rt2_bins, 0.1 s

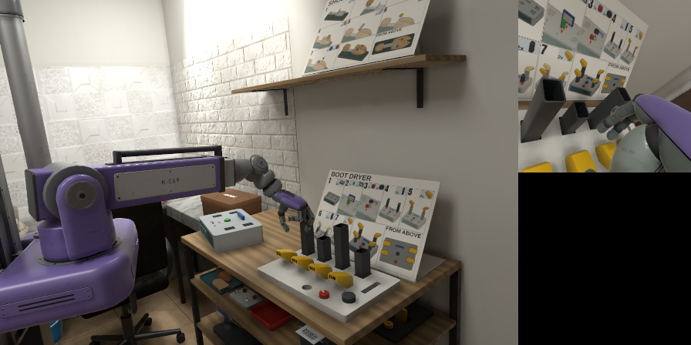R 616 173 151, 2 1 -100, 89 -45 1, 47, tips 15 16 122, 24 78 123, 6 79 123, -8 32 78, -18 32 70. Camera 237 -778 529, 27 94 -19, 95 -29 -9

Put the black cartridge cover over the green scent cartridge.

0 130 110 126 128 128 122 124 128 128 128 128 128 128 128 128 128 128 128 128 128 128 128
